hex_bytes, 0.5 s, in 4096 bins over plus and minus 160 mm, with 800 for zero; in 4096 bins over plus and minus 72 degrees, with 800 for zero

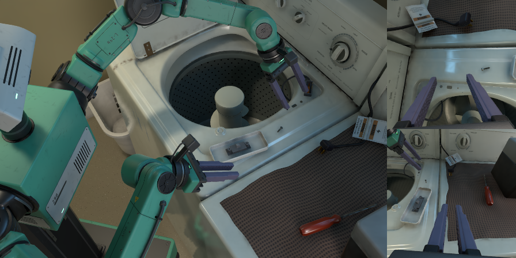R 5 853 517, 75 58 33, 40 0 -92, 15. L 191 921 785, 41 88 -26, -77 17 -62, 61. Camera 979, -7 80 60, 100 9 0

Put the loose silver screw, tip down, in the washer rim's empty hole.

802804801800800800CEF8BD9B17F775F788A2C651
